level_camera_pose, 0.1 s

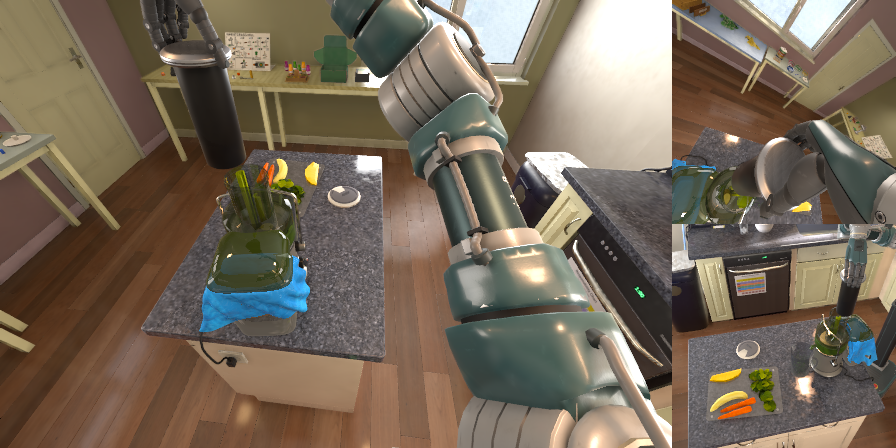R -216 109 466, 1 100 1, -92 0 40, 89, tips 14 -9 124, 21 95 125, 4 96 125, -12 95 122, -28 99 105. Base. Head -28 45. Camera 724, 0 71 71, 100 0 0
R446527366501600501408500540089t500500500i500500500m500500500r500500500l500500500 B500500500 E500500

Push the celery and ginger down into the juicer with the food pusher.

R452527367502600500407501537074t502551500i499471499m500485499r501492501
